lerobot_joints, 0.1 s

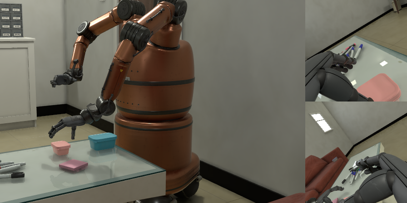R joints 73 87 32 102 63 40 -98, 417 -133 678, 10 99 -6, 99 -10 0, 81, tips 13 -10 103, 18 89 104, 3 90 105, -11 90 102. L joints 32 94 5 73 -47 -42 11, 552 155 500, 28 -41 -87, -95 0 -31, 81, tips 13 10 103, 18 -89 104, 3 -89 105, -11 -90 102. Torso joints 23. Camera 1172 1721 958, -55 -81 -19, -83 56 1
{"right_j1.pos": 72.6, "right_j2.pos": 87.0, "right_j3.pos": 32.2, "right_j4.pos": 102.1, "right_j5.pos": 62.7, "right_j6.pos": 40.0, "right_j7.pos": -98.2, "right_grip.pos": 100, "right_thumb_x.pos": 12.5, "right_thumb_y.pos": -10.3, "right_thumb_z.pos": 103.3, "right_index_x.pos": 17.8, "right_index_y.pos": 89.0, "right_index_z.pos": 104.3, "right_middle_x.pos": 3.3, "right_middle_y.pos": 89.6, "right_middle_z.pos": 105.3, "right_ring_x.pos": -10.6, "right_ring_y.pos": 89.9, "right_ring_z.pos": 102.2, "left_j1.pos": 31.7, "left_j2.pos": 93.9, "left_j3.pos": 4.6, "left_j4.pos": 73.5, "left_j5.pos": -47.2, "left_j6.pos": -41.9, "left_j7.pos": 11.1, "left_grip.pos": 100, "left_thumb_x.pos": 12.6, "left_thumb_y.pos": 10.3, "left_thumb_z.pos": 103.3, "left_index_x.pos": 17.7, "left_index_y.pos": -89.0, "left_index_z.pos": 104.3, "left_middle_x.pos": 3.3, "left_middle_y.pos": -89.5, "left_middle_z.pos": 105.3, "left_ring_x.pos": -10.6, "left_ring_y.pos": -90.1, "left_ring_z.pos": 102.1, "t1.pos": 23.5}

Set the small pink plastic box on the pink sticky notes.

{"right_j1.pos": 72.6, "right_j2.pos": 87.0, "right_j3.pos": 32.2, "right_j4.pos": 102.1, "right_j5.pos": 62.6, "right_j6.pos": 40.0, "right_j7.pos": -98.2, "right_grip.pos": 100, "right_thumb_x.pos": 12.5, "right_thumb_y.pos": -10.3, "right_thumb_z.pos": 103.3, "right_index_x.pos": 17.8, "right_index_y.pos": 89.0, "right_index_z.pos": 104.3, "right_middle_x.pos": 3.3, "right_middle_y.pos": 89.6, "right_middle_z.pos": 105.3, "right_ring_x.pos": -10.6, "right_ring_y.pos": 89.9, "right_ring_z.pos": 102.2, "left_j1.pos": 31.5, "left_j2.pos": 99.8, "left_j3.pos": 4.7, "left_j4.pos": 65.5, "left_j5.pos": -49.2, "left_j6.pos": -40.6, "left_j7.pos": 13.4, "left_grip.pos": 100, "left_thumb_x.pos": 12.6, "left_thumb_y.pos": 10.3, "left_thumb_z.pos": 103.3, "left_index_x.pos": 17.8, "left_index_y.pos": -89.0, "left_index_z.pos": 104.3, "left_middle_x.pos": 3.3, "left_middle_y.pos": -89.5, "left_middle_z.pos": 105.3, "left_ring_x.pos": -10.6, "left_ring_y.pos": -90.1, "left_ring_z.pos": 102.1, "t1.pos": 23.4}
